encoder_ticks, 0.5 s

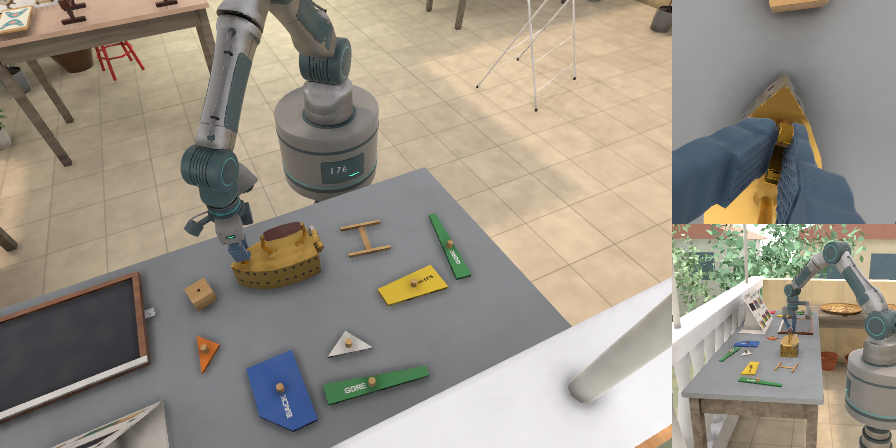R joints 37 38 94 0 49 -124, 497 -356 107, -1 0 -100, -100 6 1, 7. Torso joints 151. Base. Camera 1075 -297 793, -64 18 -75, 32 95 -4
2472,2475,3114,2046,2607,643,7,151,0,0,2048

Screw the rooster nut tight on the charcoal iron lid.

2470,2472,3120,2053,2601,1393,0,151,0,0,2048
